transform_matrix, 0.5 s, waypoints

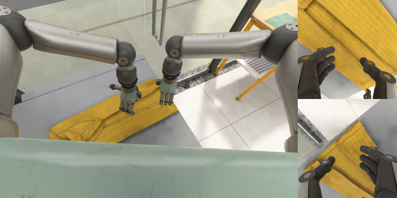R 473 -70 84, -4 0 -100, -100 7 4, 57, tips 0 -38 145, 23 37 147, 0 36 147, -23 37 147. L 405 103 98, -8 2 -100, 94 -34 -9, 57, tips 0 38 145, 23 -37 147, 0 -36 147, -23 -36 147. Base. Head 3 62. Camera 120 3 714, 47 2 -88, 5 -100 0
right matrix: -0.071 -0.997 -0.043 0.473 -0.997 0.071 -0.002 -0.070 0.005 0.043 -0.999 0.084; gripper: 0.057; thumb: 0.000 -0.038 0.145; index: 0.023 0.037 0.147; middle: 0.000 0.036 0.147; ring: -0.023 0.037 0.147
left matrix: 0.336 0.938 -0.084 0.405 0.942 -0.336 0.019 0.103 -0.010 -0.086 -0.996 0.098; gripper: 0.057; thumb: 0.000 0.038 0.145; index: 0.023 -0.037 0.147; middle: 0.000 -0.036 0.147; ring: -0.023 -0.036 0.147
base: 0.000 0.000 0.000
head: 0.052 1.082

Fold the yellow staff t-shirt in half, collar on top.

right matrix: -0.613 -0.790 -0.016 0.443 -0.790 0.613 0.006 -0.083 0.005 0.017 -1.000 0.080; middle: 0.000 0.037 0.147
left matrix: 0.692 0.721 -0.021 0.525 0.721 -0.692 0.013 0.047 -0.006 -0.024 -1.000 0.089; gripper: 0.058; thumb: 0.000 0.039 0.145; middle: 0.000 -0.037 0.147; ring: -0.023 -0.037 0.147
